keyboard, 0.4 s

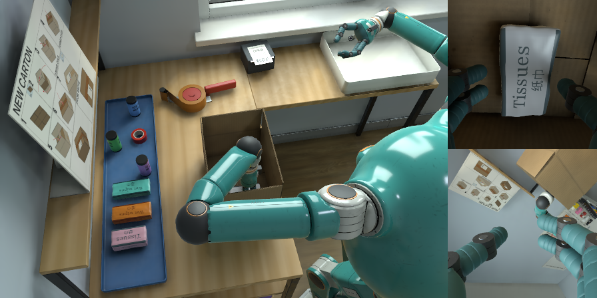R 377 850 1035, -80 4 -59, 46 67 -59, 30, tips 0 -24 145, 12 23 146, -12 24 147. L 52 1089 616, 0 100 1, -16 -1 99, 71, tips 0 45 146, 12 -43 147, -12 -44 147. Base. Camera 1144, -2 81 58, 100 2 0

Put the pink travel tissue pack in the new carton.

L> d3 r93
